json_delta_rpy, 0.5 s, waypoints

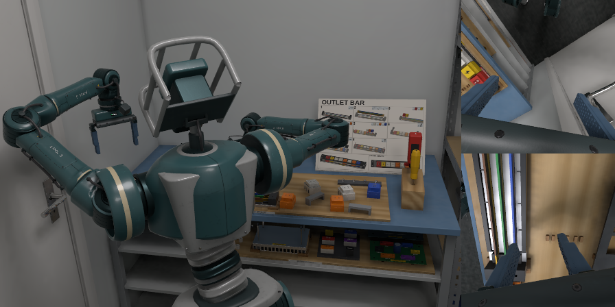R 383 -371 84, 0 0 -100, 88 -47 0, 56. L 404 103 315, 0 0 -100, 0 100 0, 110. Base. Camera -1005 458 836, 82 -44 -38, -49 -87 -6

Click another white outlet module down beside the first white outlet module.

{"right": {"position": {"x": -91.3, "y": -175.8, "z": -7.5}, "rotation": {"roll": 0.3, "pitch": 0.1, "yaw": 12.6}}, "left": {"position": {"x": 0.0, "y": 0.1, "z": 0.2}}, "base": {"forward": 0.2, "left": 0.1, "turn_left": 0.0}}
